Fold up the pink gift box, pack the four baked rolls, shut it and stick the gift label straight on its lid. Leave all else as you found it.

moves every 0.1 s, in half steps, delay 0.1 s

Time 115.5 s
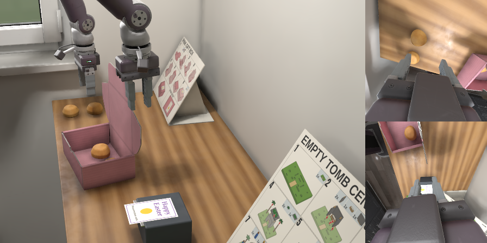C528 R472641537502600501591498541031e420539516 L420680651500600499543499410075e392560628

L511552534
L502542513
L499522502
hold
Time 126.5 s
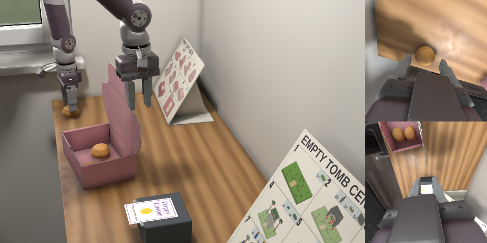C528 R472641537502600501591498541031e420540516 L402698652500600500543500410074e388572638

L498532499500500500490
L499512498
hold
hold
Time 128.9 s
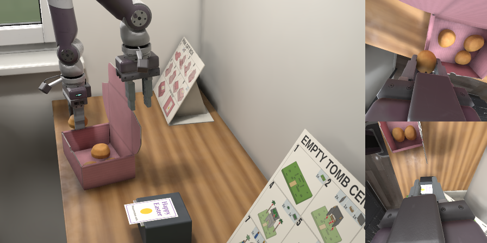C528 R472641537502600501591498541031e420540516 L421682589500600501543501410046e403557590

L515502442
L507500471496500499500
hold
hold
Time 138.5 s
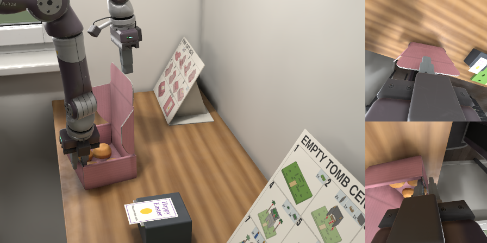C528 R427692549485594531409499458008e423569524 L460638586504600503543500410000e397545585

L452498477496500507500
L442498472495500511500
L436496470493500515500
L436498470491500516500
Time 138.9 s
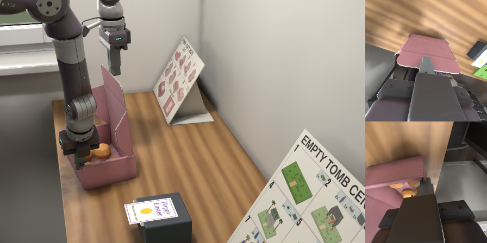C528 R427692549485594531410499457002e423570524 L450638581499600500543500410000e394541583

L438496471491500516500
L443496473493500515500
L456496480495500511500
L467496486496500507500
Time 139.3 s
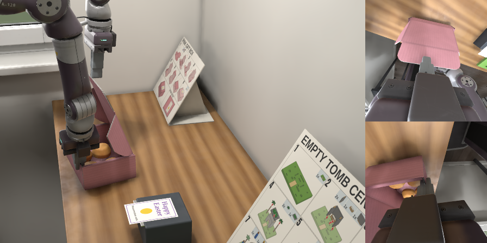C528 R427692549485594531410499457002e423570524 L438637575489599495543500410000e390538582

L481498492
hold
L496500499499500502500
hold
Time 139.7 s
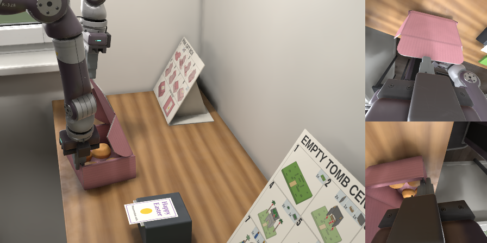C528 R427692549485594531410499457002e423570524 L435637574487599493543500410000e388537582

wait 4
R498496501
hold
hold
hold
L498504499507500483500
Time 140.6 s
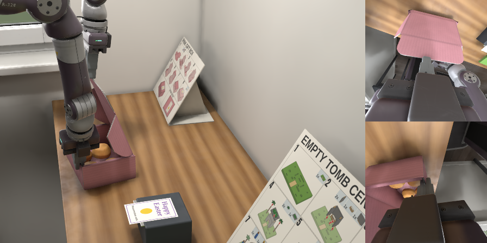C528 R427692549485594530410499457002e423570524 L435637574486599493543500410000e389537582

L498508499513500470500
L498516499511500476500
L501522502
L507530504
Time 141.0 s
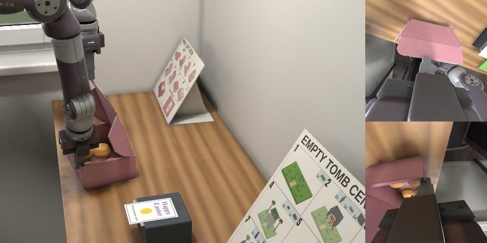C528 R427692549486594531410500457002e423570524 L435638574500600500543500410000e384534580

L508538507
L510540507
L507534504
L505532504
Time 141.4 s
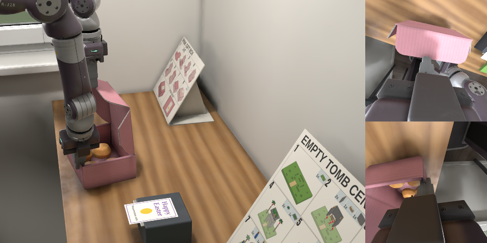C528 R427692549485594531410500457002e423569524 L437645575500600500543500410000e387537580

L505532504
L509534505
L509536505
L509534505
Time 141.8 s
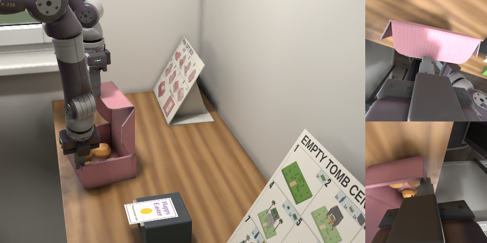C528 R427692549485594531410500457002e423569524 L438651575500600500543500410000e392541580

L505526504
L496498501
L489468497500498500500
L489446497500484500500
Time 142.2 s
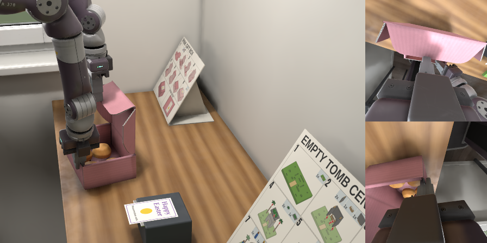C528 R427692549485594531410500457002e423569524 L439654576500600500543500410000e394544580

L496440499500464500510
L511446505500432500500
L525458514500402500518
L536474519500386500500
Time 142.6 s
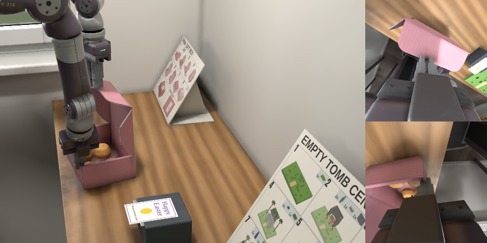C528 R427692549485594531410500457002e423570524 L440643576500600500572500430024e389538580

L538488520500384500514
L536498519500388500500
L531506516500396500504
L520510510501414498500
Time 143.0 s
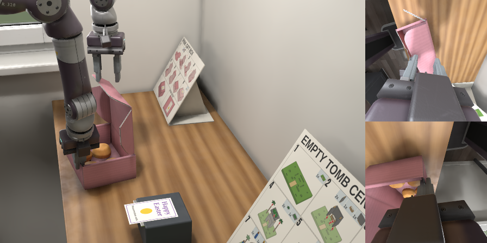C528 R427692549485594531410499457002e423569524 L448641580499600500600501504046e392541582

L511514505501434498500
L499524502501464498500
L496534499501488498503
L494542498
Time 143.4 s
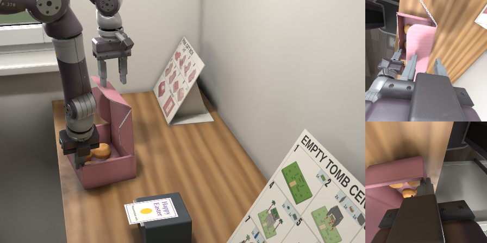C528 R427692549485594531410500457002e423569524 L450645581499600500590500543049e396544583

L494544498500500500495
L496542499
L499538502501500498481
L503536503
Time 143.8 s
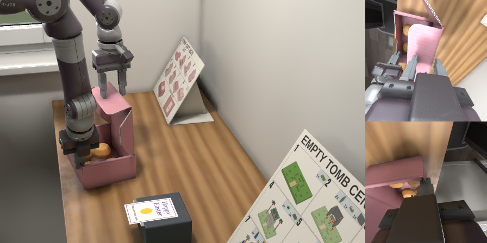C528 R427692549485594531410500457002e423569524 L449654581499600500590501543033e399548583

L507532504501500498483
L510526507
L512520508500500500485
L510510507
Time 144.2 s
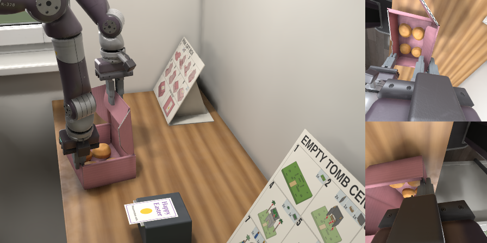C528 R427692549485594531410500457002e423569524 L451660582500600500590500543007e402552583

hold
L503508503501500498500
R498500499500500500522
hold
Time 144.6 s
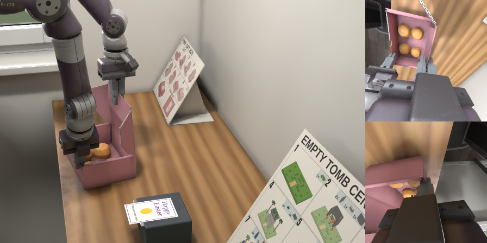C528 R427692549485594531410500457002e423569524 L452660582498600499590502543007e403554584

hold
hold
R499494502 L496508501501500498517
R499482502 L494504498
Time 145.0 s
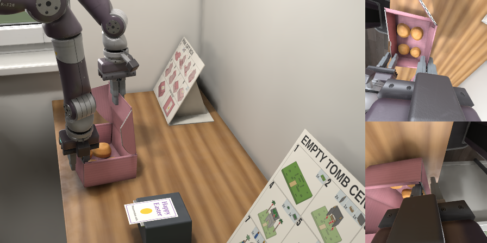C528 R427692549485594531410500457024e423570524 L453660582499600500590501543007e403554584

R500464500500500500507 L490496497501500498525
R501432496501496498500 L487480494
R507406492501486496517 L481468492501500498506
R525396480502466488500 L485456493
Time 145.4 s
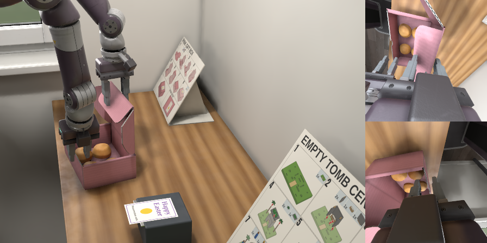C528 R428682549486594531410501455043e421562523 L451658582500600500590500543050e402552583

R543400467499446481513 L490446499500502500506
R556404460499434477500 L497434510498512499500
R562408460499428477511 L497430524496528499508
R572416467499426477500 L482452547491556495500
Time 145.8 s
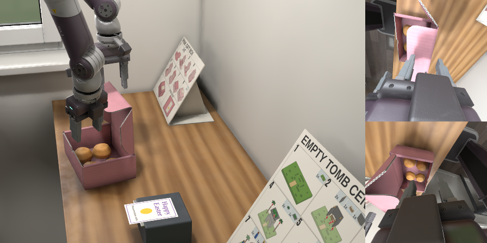C528 R438661542488596527435513425067e417545516 L450646582501600499593499537064e396545583

R583428481500426479506 L468482566488582490508
R595452510501434484500 L462500578488598486500
R605476532502442486504 L464506585491604483505
R604496544503450489500 L477516589491598481500
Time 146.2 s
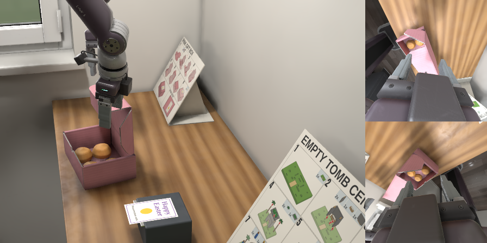C528 R456649541489597522480520404077e417540512 L444643596506599489598492479077e390540592

R591508546503456489500 L493532586491586481500
R551534545503472490500 L505558554494558486500
R515558540502486494500 L507574517497532491500
R493556529 L504566493500514494500
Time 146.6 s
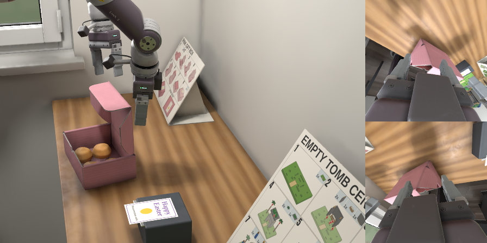C528 R471653550489597521507522403077e428550518 L444652610509597478573478435077e391544605

R489538517 L502546486
R491518508 L502522488
hold
hold
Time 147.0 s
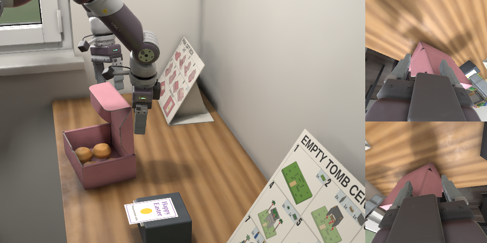C528 R470660553489597521508522403077e430555521 L444660608511597478570477432077e396551606

hold
R496500505e496510501 L500500492e498510493
R492502512 L503502484
R484504520502500499500 L504504474
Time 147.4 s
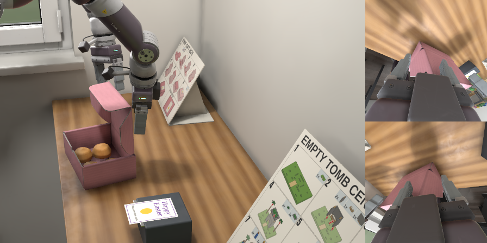C528 R469661554489597521508522403077e430556522 L445661607511597478570477432077e395551606

R479502527502500499500 L507502469500500500500
R474504530 L505504462
R474500530 L506500460
R475498526 L505498464
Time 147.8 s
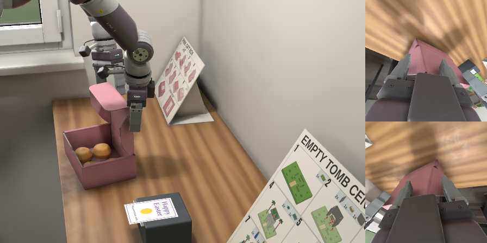C528 R465662560490597522508523403077e428556524 L446662601510597478570477432077e396552602

R475498522 L503498470
R478500518 L502500473
R483500514 L500500479
R486502506 L496500484
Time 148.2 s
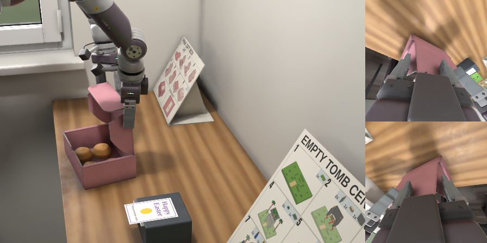C528 R461662564490597522508523403077e425555527 L447662595510597478570478432077e397552598

R485502500 L491502489
R483504495 L484504491
R478508491 L480508490
R474512488 L475512486
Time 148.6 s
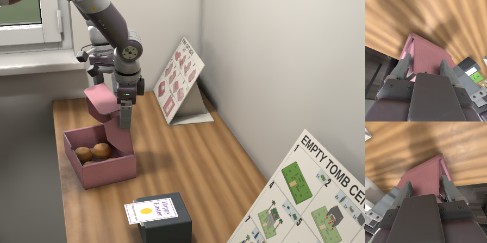C528 R459663564490597522508523403077e424555528 L445662593510597478570477432077e397552597

R472514488 L473514486
R472518488 L473518486
R472522488 L473522486
R472526488 L473526486
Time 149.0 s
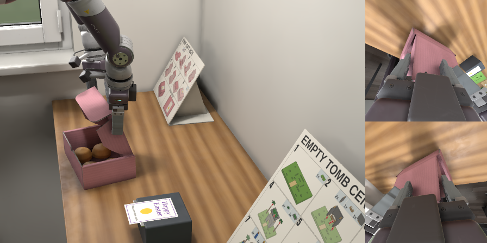C528 R453666562490597522508523403077e423554527 L440666590510597478570477432077e396552596

R472530488 L472528488
R474532488 L472532488
R476532491 L476534489
R481532492 L482532490
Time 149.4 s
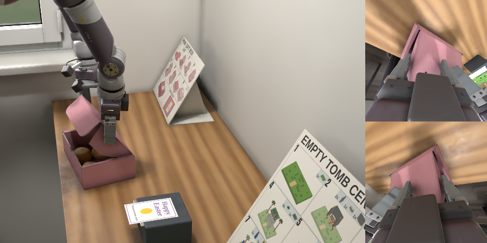C528 R448672559490597522508523403077e423556527 L435672588511597478570477432077e396554595

R485530493 L486530492
R489526495 L489524495
R493520496 L490520497
R497514495 L493516502
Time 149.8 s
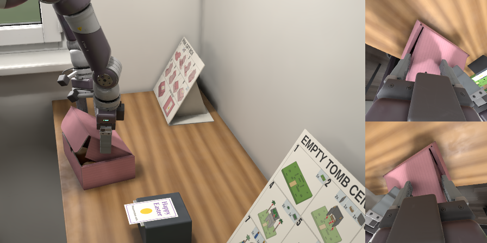C528 R446678558490597522508523403078e424560528 L432678587510597478570477432077e398558595

R500510492 L493510504
R499504489 L489504507
R500496487 L489500509
R498484487495500496500 L490498505
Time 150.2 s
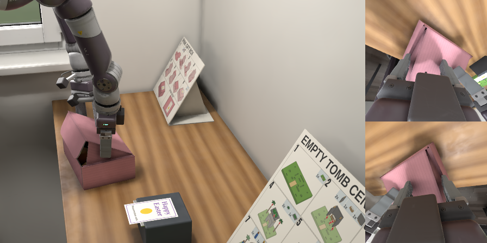C528 R446680556490597522508523403077e425562528 L431680588511597478570477432077e398560596

R498468491489496495495
R498444493480494490500
R494426492475492486484 L496500501
R476426491475486486500
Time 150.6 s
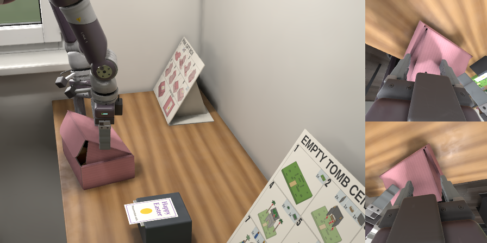C528 R446672554494599513512513402058e422555528 L431679588511597478570477432077e397559596

R453440490478478489474
R424464488487472494500
R403484490494470498480
R397504496498472499500
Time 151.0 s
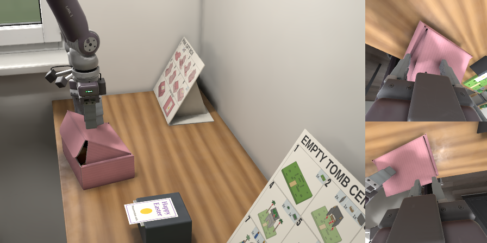C528 R435662552500600501528501404015e410544529 L430680588510597478570477432077e397560596

R406518507499474502496 L498500499
R427538522499484502500
R446552534499492502495
R466546531
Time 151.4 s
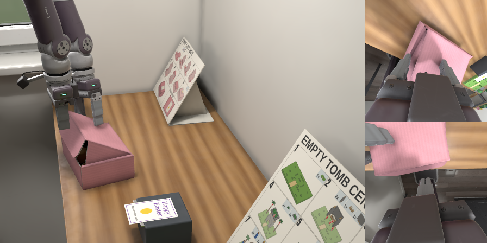C528 R418667555500600500542500409000e402543534 L430679588510597478570477432077e397560596

R479530523
R489514509
hold
hold
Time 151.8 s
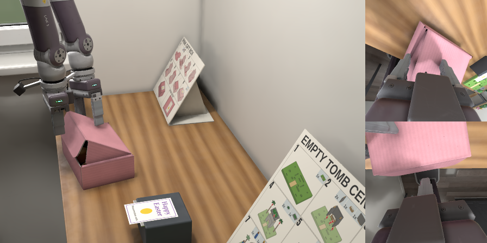C528 R414673559500600500543500410000e401549541 L430680589511597478570477432077e397560596

hold
hold
hold
L496500499
R499500498
